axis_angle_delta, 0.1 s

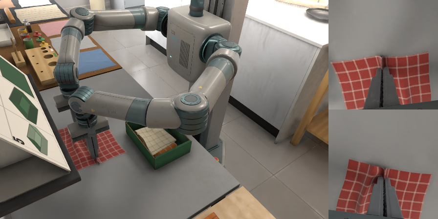R 668 42 798, 0 1 -100, -100 2 0, 2. L 671 218 797, 0 0 -100, 100 -2 0, 2. Base. Camera 826 875 1549, -45 -63 -64, -83 55 4

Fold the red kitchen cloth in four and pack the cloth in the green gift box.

right position: 0.0 -0.1 3.1; rotation: -0.93 -0.35 0.02 0.7; gripper: 0.0
left position: 0.0 0.0 3.1; rotation: -0.04 0.01 1.00 0.5; gripper: 0.0
base: 0.0 0.0 0.0
